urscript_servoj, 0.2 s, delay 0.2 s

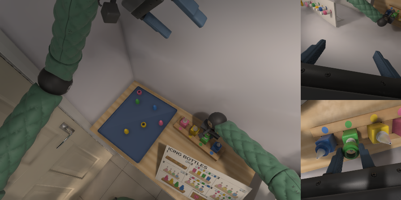R joints 93 64 -122 99 -94 61 -115, 724 -499 143, 0 0 -100, 48 88 0, 35. L joints 91 -6 -35 87 -95 97 -115, 659 -281 913, 0 -75 -67, 42 61 -68, 110. Torso joints 921. Base. Camera 335 -315 1169, 46 17 -87, 25 -97 -6
servoj([1.6192, 1.1169, -2.1222, 1.7262, -1.6469, 1.0625, -2.0153]) # right
rq_move(174) # right
servoj([1.5857, -0.0961, -0.6027, 1.5100, -1.6505, 1.6894, -2.0044]) # left
rq_move(0) # left
set_torso([0.921])
set_base([0.000, 0.000, 0.0000])

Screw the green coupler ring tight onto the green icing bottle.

servoj([1.6124, 1.0997, -2.1552, 1.7116, -1.6523, 1.0176, -1.9197]) # right
rq_move(199) # right
servoj([1.5901, -0.0969, -0.6008, 1.5077, -1.6489, 1.6908, -2.0031]) # left
set_torso([0.919])
set_base([0.000, 0.000, 0.0004])
